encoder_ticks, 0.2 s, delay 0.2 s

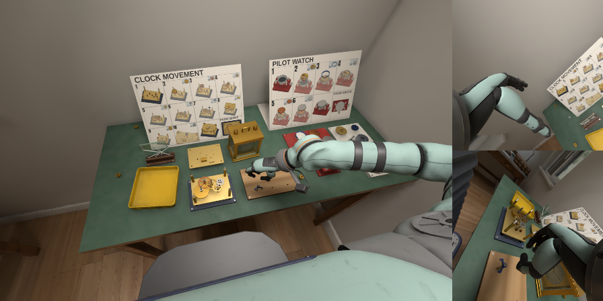R joints 30 72 -60 128 68 -40 11, 321 -176 113, 4 6 -100, 46 88 7, 6, tips 15 26 90, 15 53 92, 5 37 62. L joints 111 62 -69 82 121 -107 79, 535 192 566, 0 0 -100, -100 0 0, 81, tips 13 10 103, 18 -89 104, 3 -90 105. Torso joints 380. Base. Head -12 53. Camera 74 -17 652, 57 -12 -81, -21 -98 0
2391,2871,1370,3507,2826,1593,2178,6,15,26,90,15,53,92,5,37,62,3309,2751,1262,2977,3423,835,2948,81,13,10,103,18,-89,104,3,-90,105,380,0,0,2048,1912,2655

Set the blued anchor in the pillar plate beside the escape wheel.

2369,2862,1347,3465,2828,1639,2107,6,15,26,91,15,53,91,5,36,62,3310,2750,1262,2977,3423,835,2948,81,13,10,103,18,-89,104,3,-90,105,380,0,0,2048,1913,2655
